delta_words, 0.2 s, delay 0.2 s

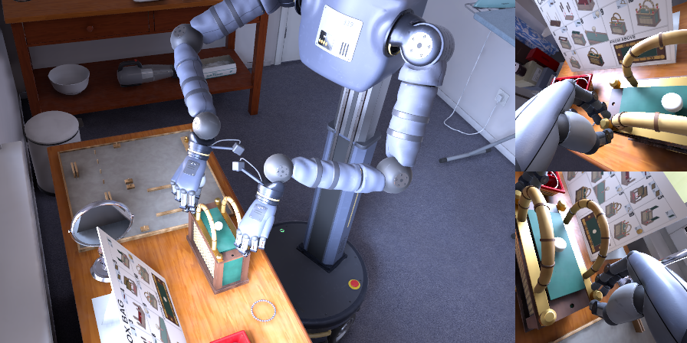R -81 1053 1025, 0 100 0, -36 0 -93, 12, tips 15 33 125, 24 61 126, 7 59 126, -10 40 66, -22 39 59. L 69 1054 892, 0 100 0, 46 0 89, 13, tips 15 -32 125, 24 -60 125, 6 -60 126, -10 -40 66, -22 -39 59. Base. Camera 1202, 6 67 74, 100 -9 0

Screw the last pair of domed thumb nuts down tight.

R down 1 away 2 cw 12 close 12t501507497i499491498m499495497r500500497l501500498 L right 0 cw 22 close 13t501487496i499505498m499505497r500500497l501499498 B500500500
